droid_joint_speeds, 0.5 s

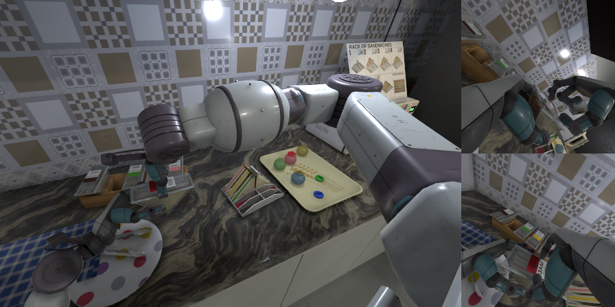R joints 114 49 -92 131 55 -87 95, 614 -103 210, 1 8 -100, 98 -19 0, 26, tips 24 26 134, 25 89 136, 9 56 79. L joints 33 19 -22 112 83 -42 40, 617 -83 168, -21 -98 2, -98 21 0, 69, tips 22 -12 153, 30 -103 155, 5 -101 155. Torso joints 500. Base. Head -34 35. Camera 175 -50 596, 68 -46 -57, -56 -83 0

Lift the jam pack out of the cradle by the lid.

[0.00, 0.00, 0.00, 0.00, 0.00, 0.00, 0.00, 0.91, 0.000, 0.000, 0.000, 0.000, 0.000, 0.000, 0.000, 0.000, 0.000, 0.00, 0.00, 0.00, 0.00, 0.00, 0.00, 0.00, 0.54, 0.000, -0.013, 0.000, 0.000, 0.017, 0.000, 0.000, 0.006, -0.002, 0.000, 0.000, 0.000, 0.000, 0.00, 0.00]
